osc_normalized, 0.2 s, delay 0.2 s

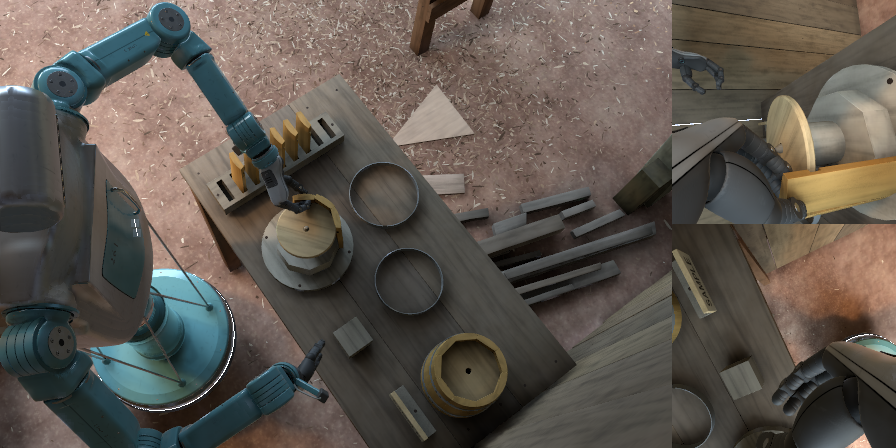R 505 -230 231, 55 72 -42, -26 -33 -91, 29, tips 15 24 124, 21 69 125, 4 69 125. L 494 152 159, 67 1 -74, 3 100 4, 11, tips 14 -33 125, 21 -59 126, 4 -60 126. Base. Camera 498 -487 1683, 4 35 -94, 100 -8 2

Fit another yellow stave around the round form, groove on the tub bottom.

[0.000, 0.000, 0.000, 0.000, 0.000, 0.000, 0.38, 0.000, 0.000, 0.000, 0.000, 0.000, 0.000, 0.000, 0.000, 0.000, 0.000, 0.000, 0.000, 0.000, 0.000, 0.000, 0.70, -0.001, 0.014, -0.005, 0.001, -0.020, 0.001, 0.000, -0.021, -0.001, 0.000, 0.000, 0.000]
